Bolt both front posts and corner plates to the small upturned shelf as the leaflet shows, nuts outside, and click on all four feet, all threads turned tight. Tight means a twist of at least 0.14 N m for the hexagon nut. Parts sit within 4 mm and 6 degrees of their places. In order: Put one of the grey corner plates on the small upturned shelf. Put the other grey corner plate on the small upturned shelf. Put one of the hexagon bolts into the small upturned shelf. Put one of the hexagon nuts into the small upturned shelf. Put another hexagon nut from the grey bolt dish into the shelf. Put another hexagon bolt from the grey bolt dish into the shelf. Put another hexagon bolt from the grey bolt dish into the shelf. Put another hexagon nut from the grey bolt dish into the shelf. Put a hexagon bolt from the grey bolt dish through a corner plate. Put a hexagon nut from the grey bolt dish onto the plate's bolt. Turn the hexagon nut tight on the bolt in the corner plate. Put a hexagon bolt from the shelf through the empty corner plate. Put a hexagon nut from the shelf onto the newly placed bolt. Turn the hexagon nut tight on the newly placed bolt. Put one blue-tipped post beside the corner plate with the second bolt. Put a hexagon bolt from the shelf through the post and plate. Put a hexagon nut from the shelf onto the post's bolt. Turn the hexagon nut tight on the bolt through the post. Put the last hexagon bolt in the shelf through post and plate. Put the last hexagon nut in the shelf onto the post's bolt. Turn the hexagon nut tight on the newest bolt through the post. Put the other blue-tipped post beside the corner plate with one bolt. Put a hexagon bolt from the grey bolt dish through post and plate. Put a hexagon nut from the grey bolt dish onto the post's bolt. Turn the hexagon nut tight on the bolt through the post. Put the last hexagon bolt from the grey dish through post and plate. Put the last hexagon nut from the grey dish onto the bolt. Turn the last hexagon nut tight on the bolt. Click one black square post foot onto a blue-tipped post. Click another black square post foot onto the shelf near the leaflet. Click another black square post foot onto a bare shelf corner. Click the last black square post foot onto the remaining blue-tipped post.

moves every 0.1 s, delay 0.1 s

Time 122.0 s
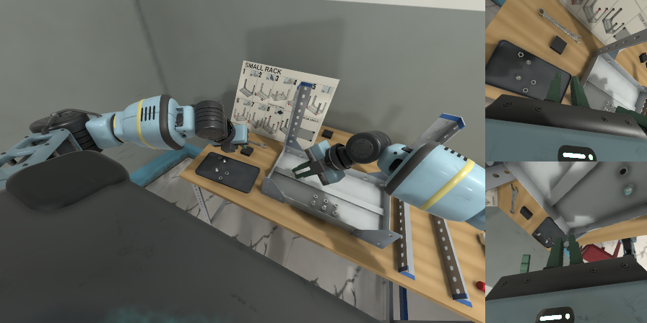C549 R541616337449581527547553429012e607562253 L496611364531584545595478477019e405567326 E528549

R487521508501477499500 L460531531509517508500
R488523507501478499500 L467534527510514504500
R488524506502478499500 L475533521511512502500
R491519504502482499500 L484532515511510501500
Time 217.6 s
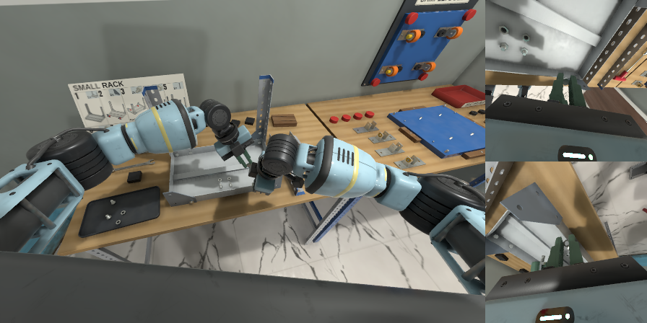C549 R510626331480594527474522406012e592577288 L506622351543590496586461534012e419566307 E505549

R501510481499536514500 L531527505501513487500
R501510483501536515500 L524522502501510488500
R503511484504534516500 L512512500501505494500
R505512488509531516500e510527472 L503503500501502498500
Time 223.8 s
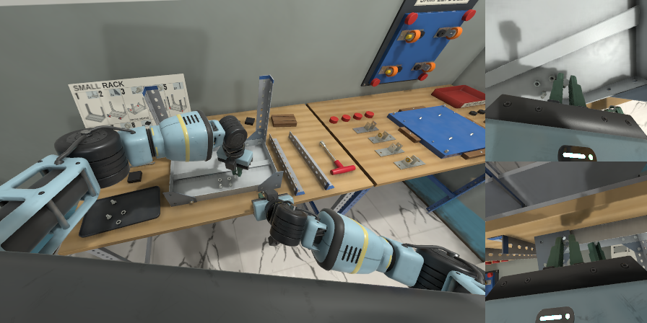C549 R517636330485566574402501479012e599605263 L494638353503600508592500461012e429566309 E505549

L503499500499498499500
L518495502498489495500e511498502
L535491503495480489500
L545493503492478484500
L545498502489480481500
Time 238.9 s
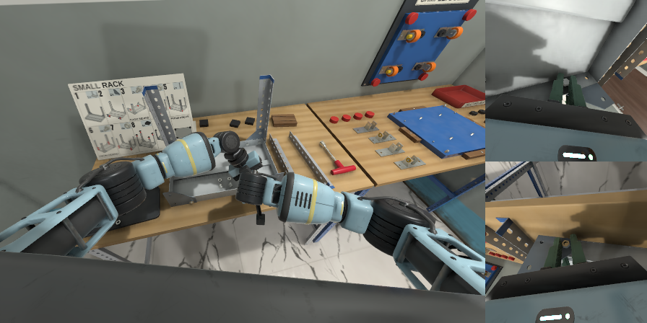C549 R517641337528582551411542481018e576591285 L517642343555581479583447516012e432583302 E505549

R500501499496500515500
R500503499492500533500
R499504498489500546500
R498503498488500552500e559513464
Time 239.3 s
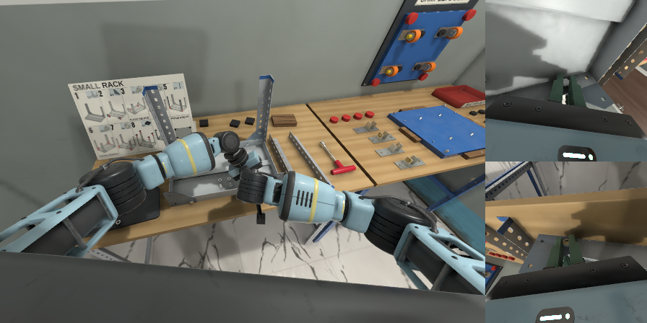C549 R517640337515586548406527480012e582592283 L517642343555581479583447516012e432583302 E505549

R498502498489500550500
R498501498490501542500
R499501499494502524500
R499501499498501506510
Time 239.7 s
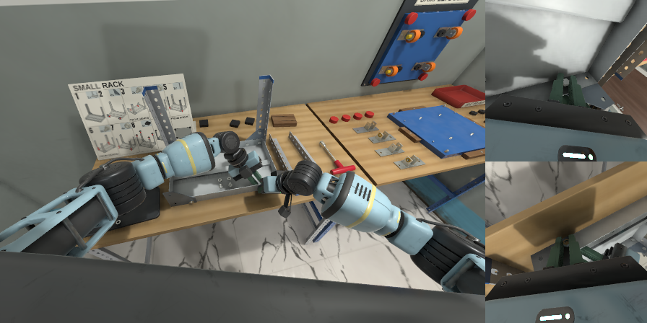C549 R517640337452581534412457480012e602597268 L517643343555581479584447516012e432583302 E505549

R499502499503500485506
R500503499506500467500
R502502500510500454500
R502499501512500448500e445484540
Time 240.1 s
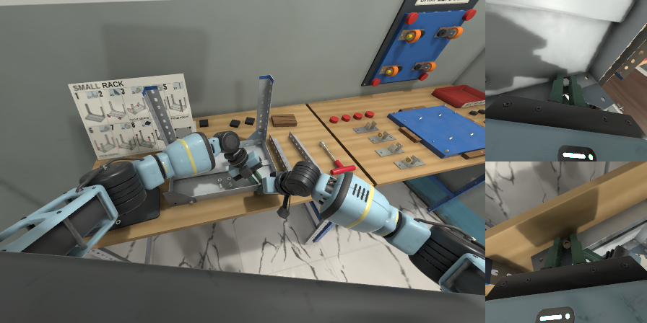C549 R517641336466587537406472479018e599597272 L517642343555581479584447516012e432583302 E505549

R502497501511500450500
R502496501510501458500
R501497500506501475500
R500499500501500493482
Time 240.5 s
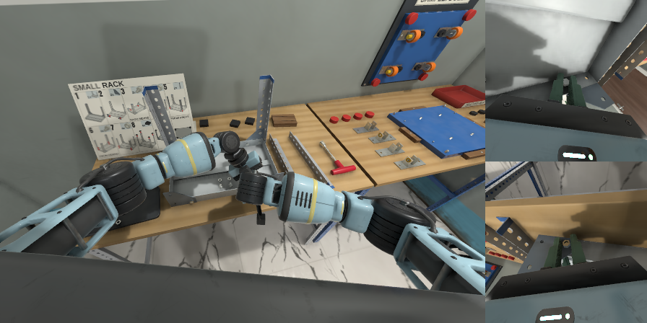C549 R518641337528581551411542481018e576591285 L517642343555581479583447516012e432583302 E505549

R500501500496500515500
R500502499493500532500e544505486
R499503499490500546500
R498503498488500552500
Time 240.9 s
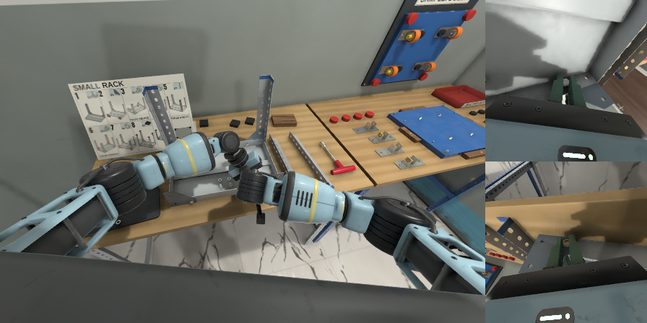C549 R517641337515586548406528480012e582592283 L517642343555581479583447516012e432583302 E505549

R498502498489500550500
R498501498490501542500
R499500499494501525500e518505482
R499501499498501506510
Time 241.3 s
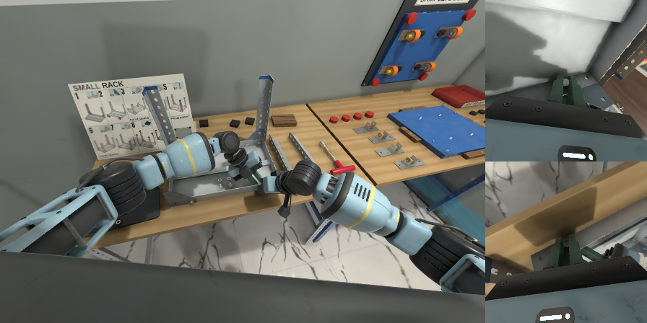C549 R517640337453581534412457480012e602598268 L517643343555581479584447516012e432583302 E505549

R500502499503501485506
R500502499507500468500
R502501501510500455500
R502499501511500448500e444484540
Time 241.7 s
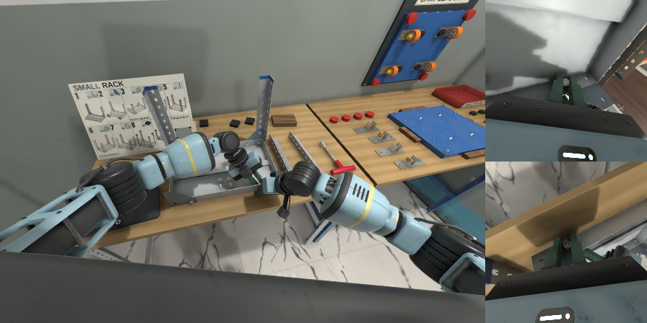C549 R517641336466587537406473479018e599596272 L517642343555581479583447516012e432583302 E505549

R502498501511500450500
R502496501510500457500
R501497500506500474500
R500499500502500493482
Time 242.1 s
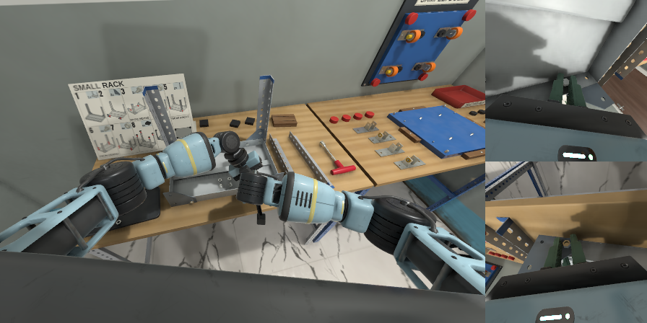C549 R518641337528581551412543481018e576591285 L517643343555581479583447516012e432583302 E505549

R500502500496500515500
R500503499492500533500e544506486
R499503499489500546500
R498503498488500552500
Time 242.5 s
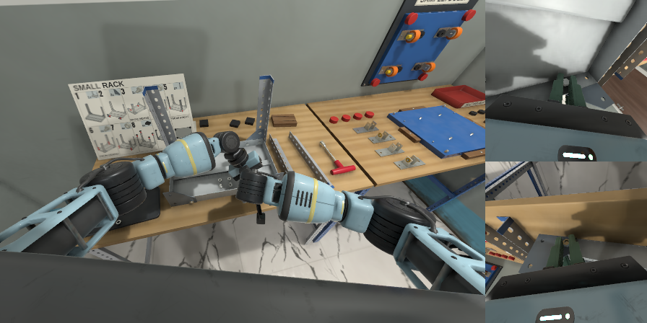C549 R517641337515586548406528479012e582592284 L517643343555581479583447516012e432583302 E505549

R498502498489501550500
R498501499490501542500e535511467
R498501499494501525500
R499501499498501507510
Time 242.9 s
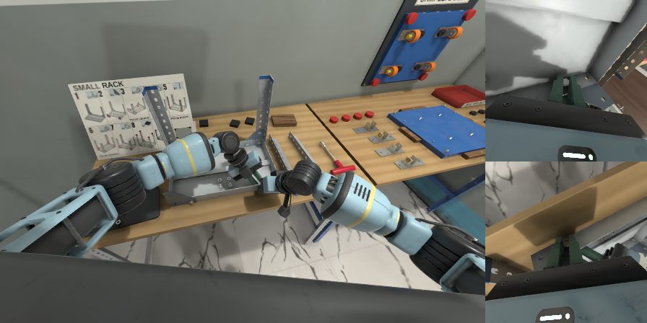C549 R517640337453581534412458480012e602597269 L517642343555581479584448516012e432583302 E505549

R499502499503501485506
R500501500507500468500
R502501501510500455500
R503499501511500448500e445484540
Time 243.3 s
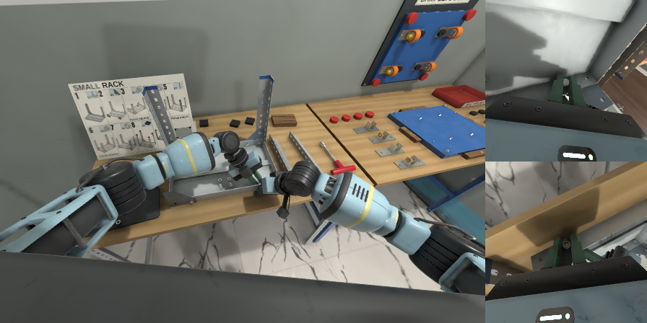C549 R517641336466587537406473479018e599596272 L517642343555581479583447516012e432583302 E505549

R502498501511500450500
R502497501510500458500
R501497500506500475500
R500499500501500493482
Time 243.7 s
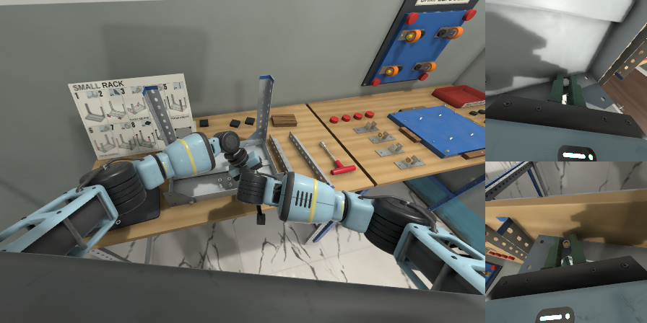C549 R518641337528581551411542481018e577591285 L517642343555581479583447516012e432583302 E505549

R500502500496500515500
R499503499493500533500e543505485
R499504499490500546500
R498503499488500552500
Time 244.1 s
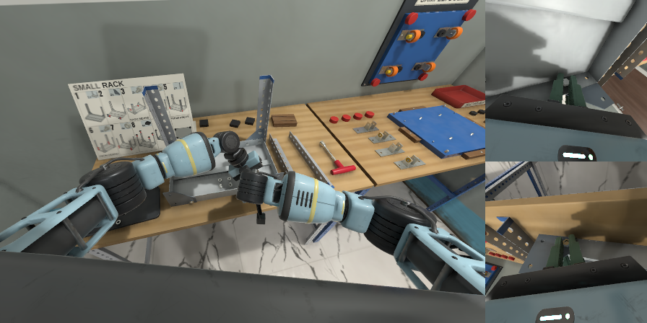C549 R517641337515586548406528480012e582592284 L517643343555581479583447516012e432583302 E505549

R498502498488500550500
R498501499490501542500
R498501499494501525500
R499501499498501507510
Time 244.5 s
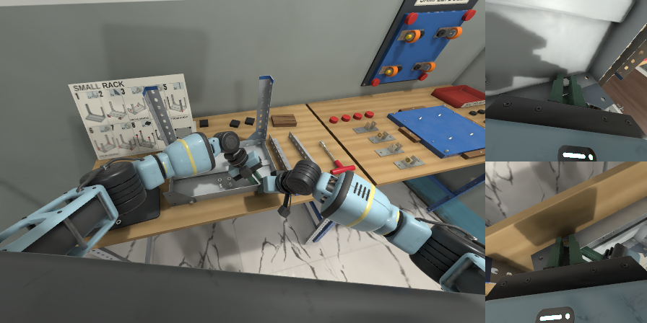C549 R517640337453581534412458480012e602597269 L517643343555581479584448516012e432583303 E505549

R499502499503501485506
R500501500507500468500e477489527
R502501501510500455500
R503499502511500448500
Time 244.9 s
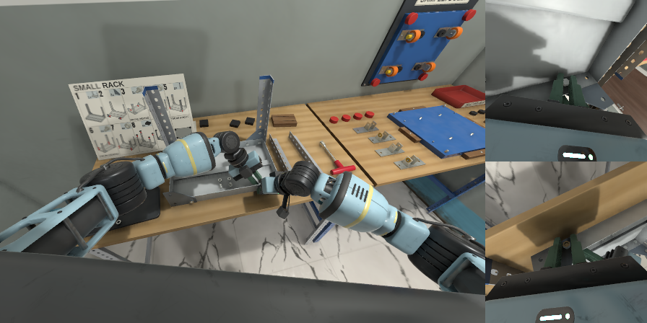C549 R516641337467587537406473479018e599596272 L517643343555581479583447516012e432583302 E505549

R502498501511500450500
R501497500510500458500e445488524
R501498500506500475500
R501499500502500491500
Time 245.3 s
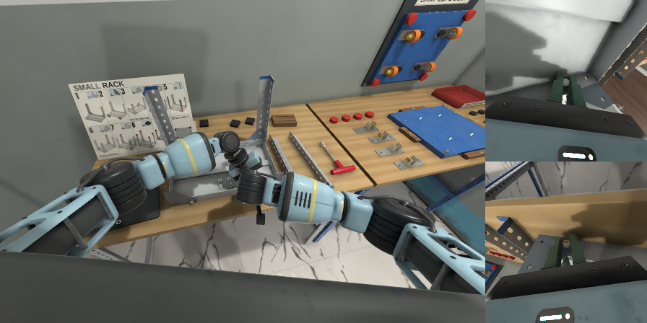C549 R518641337528581551412543481018e576591286 L517643343555581479583447516012e432583302 E505549

hold
hold
hold
hold
R499502500496500516482
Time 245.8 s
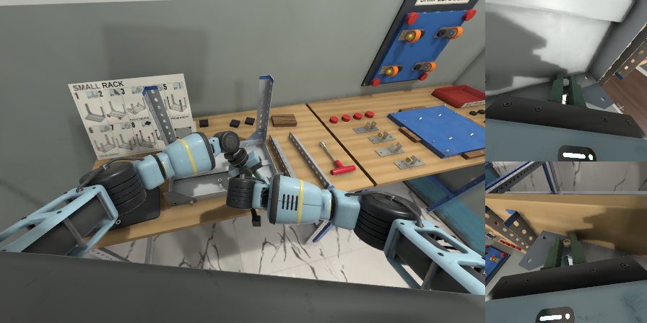C549 R518641337535578552415550482018e573590287 L517643343555581479583447516012e432583302 E505549

R498503499492500534500
R498504499490500547500
R497503498488500552500e560514464
R497503498489500550500
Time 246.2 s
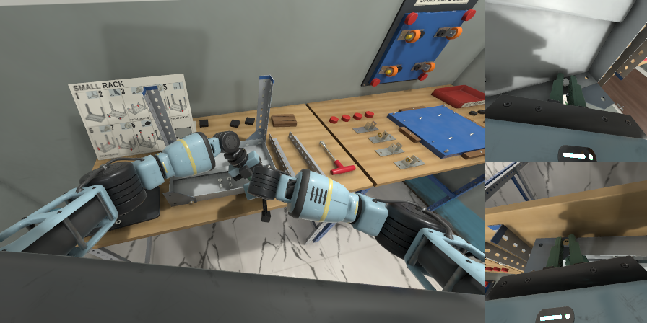C549 R517641337499590545403509479012e588593280 L517643343555581479583447516012e432583303 E505549

R497502499490501542500
R498501499494501525500
R499501499498501506510
R499502499503500485506
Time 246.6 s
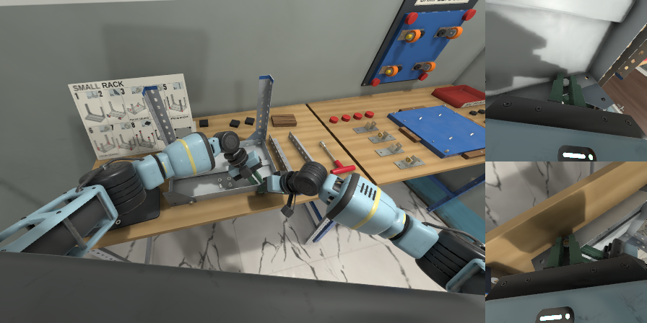C549 R516640337447578533415451481012e603598267 L517642343555581479584448516012e432583302 E505549

R500502500507500467500
R502502501510500454500e459485537
R502499501511500448500
R502498501511500450500
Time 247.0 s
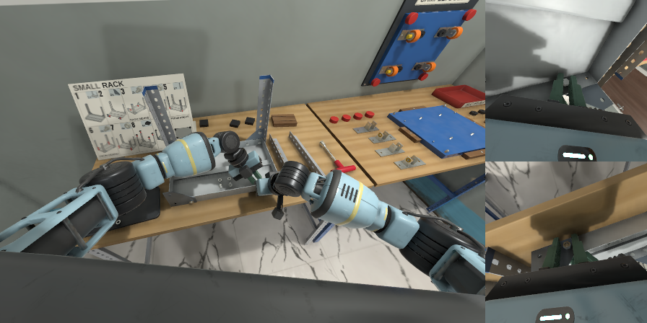C549 R517642337482590541403490478022e594595276 L517643343555581479583447516012e432583302 E505549

R502497500510500457500
R501497500506500474500
R500499500502500493482
R500501500497500515500e521500496
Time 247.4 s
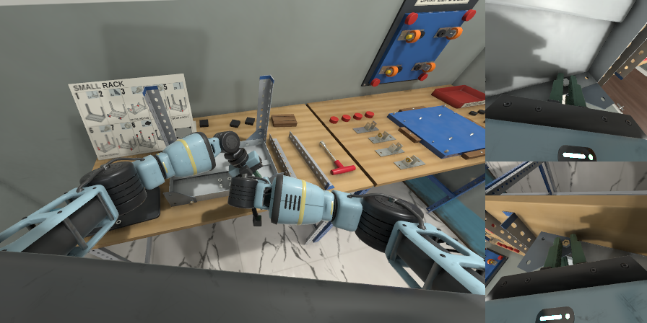C549 R518641337534578552415549481018e573591286 L517643343555581479583447516012e432583302 E505549

R499502499492500533500
R498503499489500546500
R497503499488500552500
R497502499489500550500e550513462
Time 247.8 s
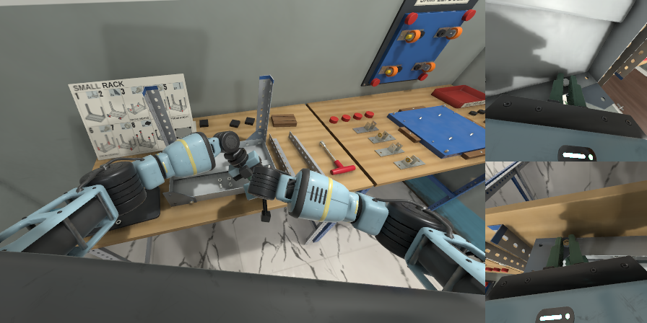C549 R517641337499590544403509479012e588593280 L517643343555581479583447516012e432583303 E505549

R497501499491501542500
R498501499494501525500
R499501499498501506510
R499502499503501485506
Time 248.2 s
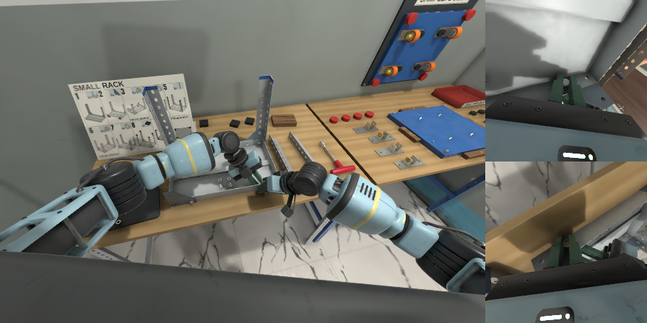C549 R516640337447578533415451481012e604597267 L517643343555581479584447516012e432583303 E505549

R500503500507500468500
R502502501510500454500
R502499501511500448500e444484541
R502497501511500450500
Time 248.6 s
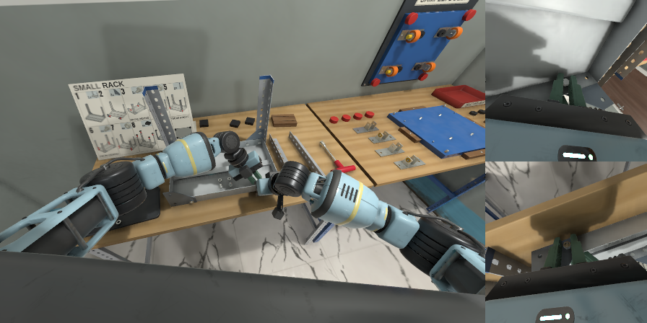C549 R517642337482590541403491478018e594595276 L517643343555581479583447516012e432583302 E505549

R502497501510500458500
R501497500506500475500
R501499500501500493482
R500502500496500514500
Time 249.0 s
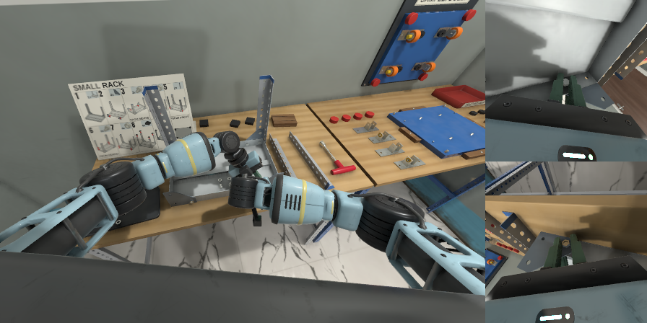C549 R518641337533578552415549482018e574591286 L517642343555581479583447516012e432583302 E505549

R499503500493500532500e543506486
R498504499490500546500
R497504499488500553500
R497503499488500551500
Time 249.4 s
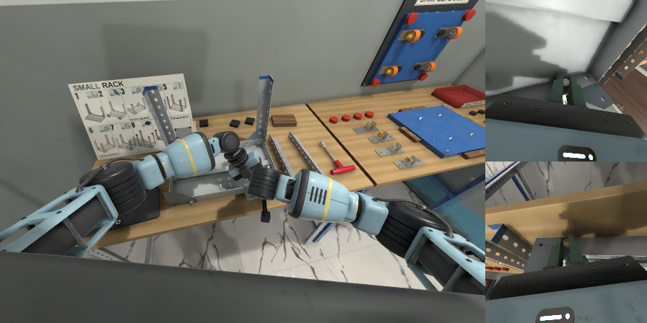C549 R517640337499589545403510479012e588593281 L517642343555581479583447516012e432583303 E505549

R497502499490501542500e534510468
R498501499494501525500
R499502500498501506510
R499503499503500485506
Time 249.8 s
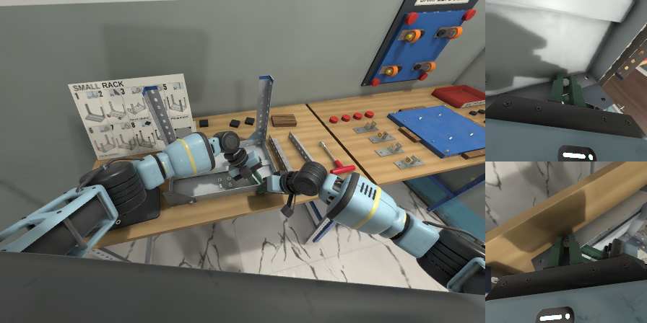C549 R516640337448578533415451481012e604597267 L517643343555581479584448516012e432583302 E505549

R500502500507500468500
R501502501510500455500
R502499501511500448500e444485540
R502497501511500450500
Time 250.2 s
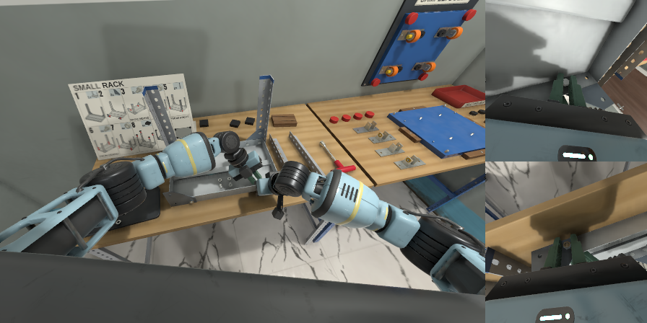C549 R517642337482590541403490478018e594595276 L517643343555581479583447516012e432583302 E505549

R502496501510500457500
R501497501506500474500
R500499500502500493482
R500502500496500515500
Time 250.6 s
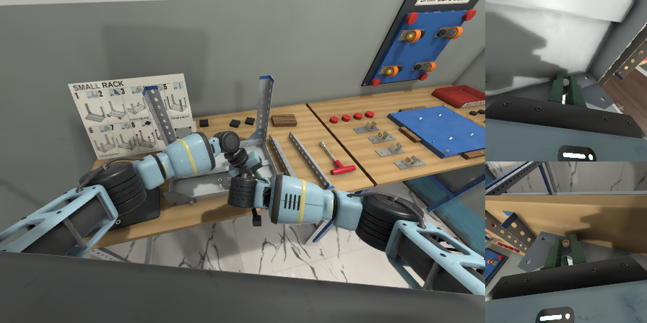C549 R518641337534578552415549482018e573590286 L517642343555581479583447516012e432583302 E505549

R500503500492500533500e545505485
R498505499489500547500
R498504499488500553500
R497503499489500550500
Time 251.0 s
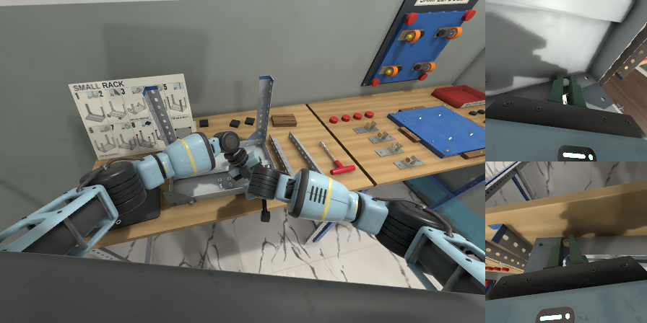C549 R517641337499590544403510479012e588593281 L517643343555581479583447516012e432583303 E505549

R497502499490500542500e535511468
R498502500494501525500
R498502500498501507510
R499503500503500485506
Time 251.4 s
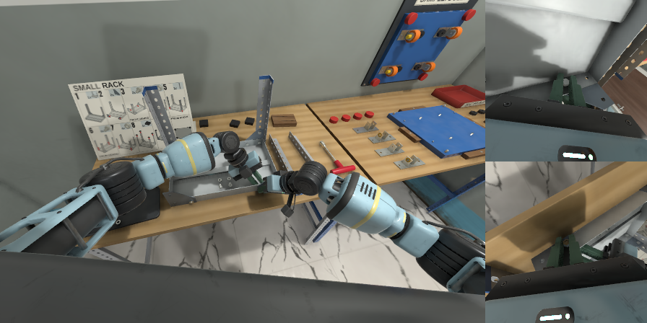C549 R516640337448579533415452481012e604597268 L517643343555581479584448516012e432583303 E505549

R500503500507500468500
R501501501510500455500
R502499501511500448500e444484540
R502497501511500450500
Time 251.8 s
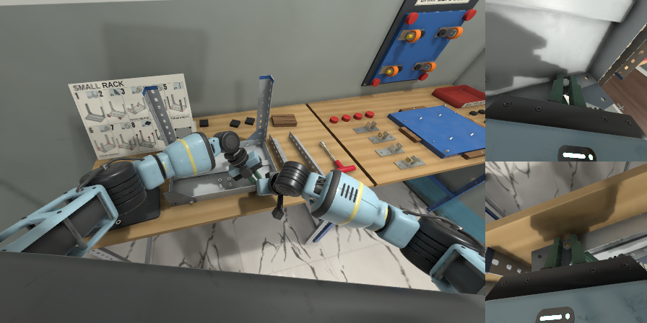C549 R517642337482590541403491478018e594595276 L517643343555581479583447516012e432583302 E505549

R502497501510500458500
R501497501506500475500
R501499501502500493482
R500502500497500515500
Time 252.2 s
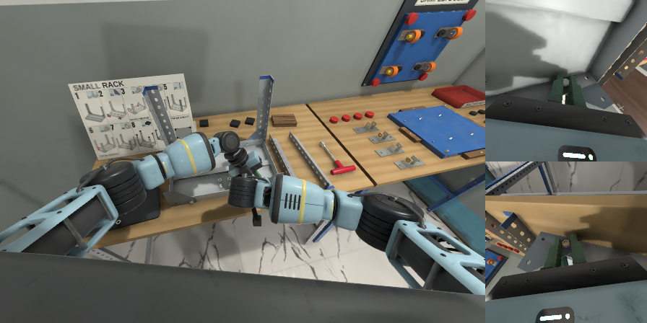C549 R518641337534579552415549482018e573590286 L517642343555581479583447516012e432583302 E505549

R499503500492500533500e544505486
R498504500489500546500
R498504499488500553500
R497503499489500551500
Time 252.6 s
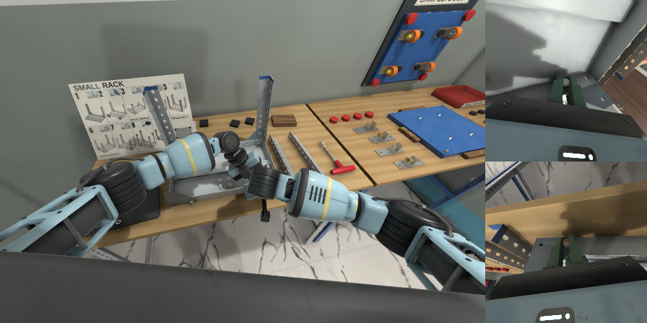C549 R517641337500590544403510479012e588593281 L517643343555581479583447516012e432583303 E505549

R497502499491500543500e536511467
R498501500494501525500
R499502500498501506510
R499503500503500485506
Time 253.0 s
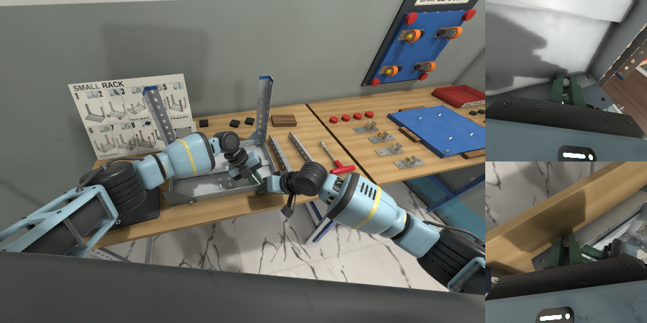C549 R516640337448578534415451481012e604597268 L517643343555581479584448516012e432583303 E505549

R500502500507500468500
R501501501510500455500
R502499501511500448500
R502497501511500450500e439485534
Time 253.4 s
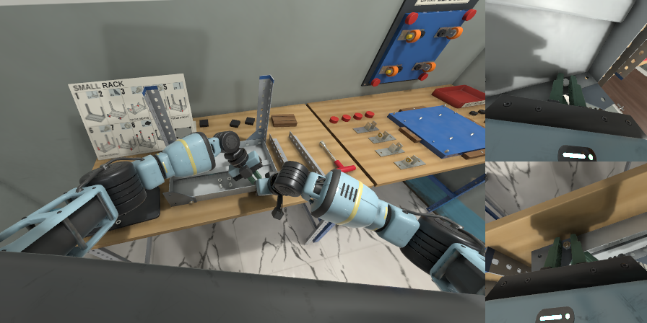C549 R517642337483590541403491478018e594594276 L517643343555581479584448516012e432583302 E505549

R502497501510500458500
R501497501506500475500
hold
R501500501500500499500
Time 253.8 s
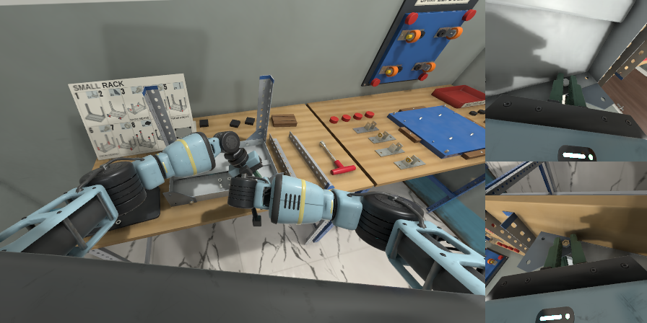C549 R518641337534578552415549482018e573590287 L517643343555581479583447516012e432583302 E505549

hold
hold
R499503500496500517482
R499504500492500535500e547507485
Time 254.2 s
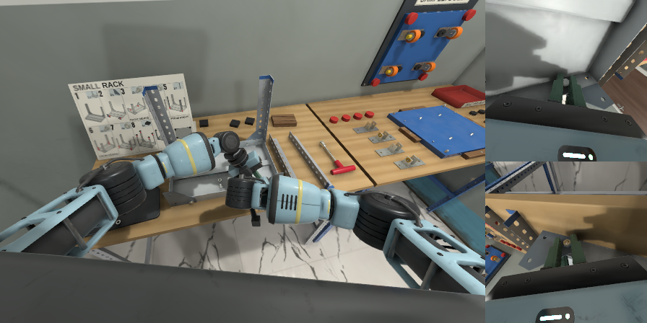C549 R518641337535578552416551482018e572590287 L517643343555581479583447516012e432583302 E505549

R499504500489500548500e562510473
R497503499488499553500e561514464
R497503499489500550500
R497502499491501543500
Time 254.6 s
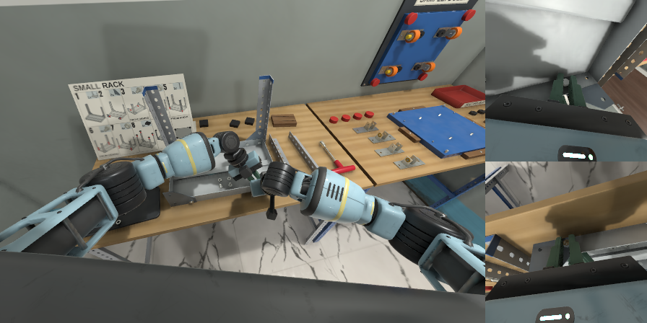C549 R517641337481590540403489479012e595594277 L517643343555581479584448516012e432583303 E505549

R498501500494501526500
R499502500498501507510
R499503500503500485506
R500502501507500468500
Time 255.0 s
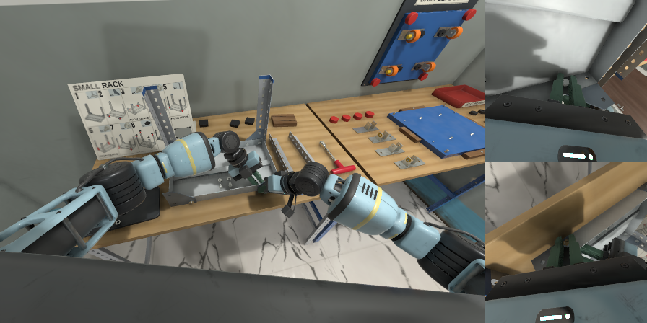C549 R516640337448579534415451481017e604597267 L517642343555581479584448516012e432583302 E505549

R502501501510500455500e458485537
R502499501511500448500
R502497501511500450500
R502497501510500458500
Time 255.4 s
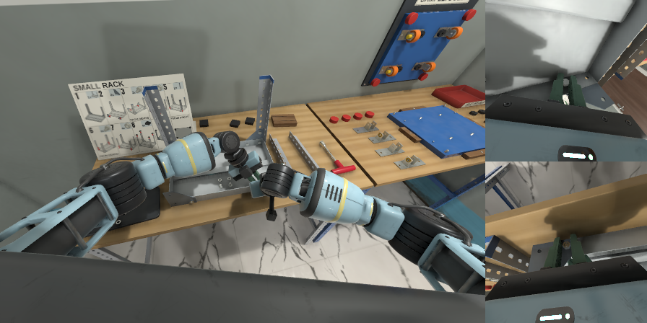C549 R517642337500590544403511478018e588592281 L517643343555581479584448516012e432583302 E505549

R501497501506500475500
R501499501501500493482
R500502501496500515500e521500496
R499503500493500533500
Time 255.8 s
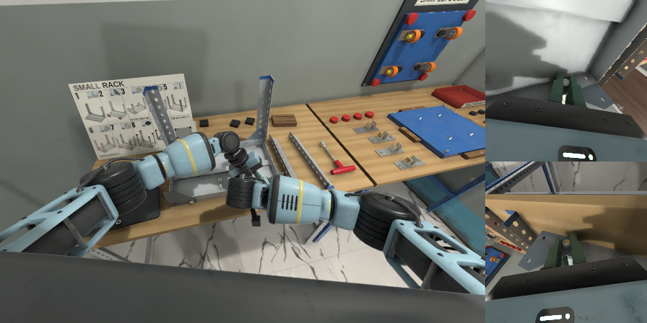C549 R518641337534578552415549482018e573590287 L517643343555581479583447516012e432583302 E505549

R498504500490500547500
R498504500488499553500
R497503499488500550500e551513462
R497503500490501543500
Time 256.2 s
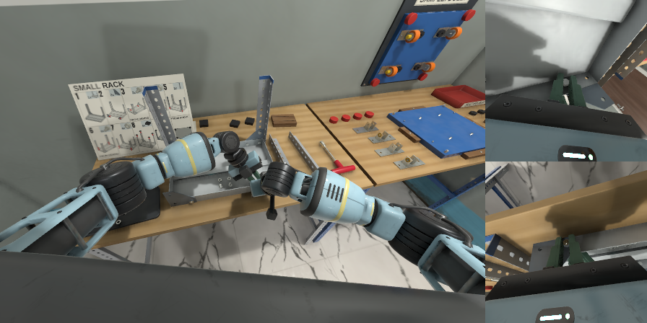C549 R517640337481589541403489479012e594594277 L517643343555581479584448516012e432583303 E505549

R498502500494501526500
R499502500499501507510
R499503500503500485506
R500502501507500468500
